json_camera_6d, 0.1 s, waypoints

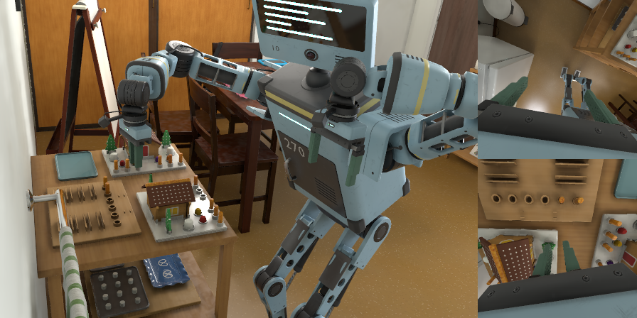R -300 7 1364, -7 90 44, -60 -38 70, 22. L 204 21 1034, -8 90 43, -55 -41 73, 110. Base. Camera 740, 8 -90 -43
{"right": {"position": [-0.300, 0.007, 1.364], "rotation": [-0.793, 0.215, -0.570, -0.605, -0.385, 0.697], "gripper": 0.022}, "left": {"position": [0.204, 0.021, 1.034], "rotation": [-0.833, 0.175, -0.525, -0.547, -0.405, 0.733], "gripper": 0.110}, "base": [0.000, 0.000, 0.000]}

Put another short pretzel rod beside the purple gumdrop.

{"right": {"position": [-0.378, 0.045, 1.355], "rotation": [-0.758, 0.235, -0.609, -0.649, -0.370, 0.665], "gripper": 0.022}, "left": {"position": [0.204, 0.021, 1.034], "rotation": [-0.833, 0.176, -0.524, -0.547, -0.405, 0.732], "gripper": 0.110}, "base": [0.000, 0.000, -0.001]}
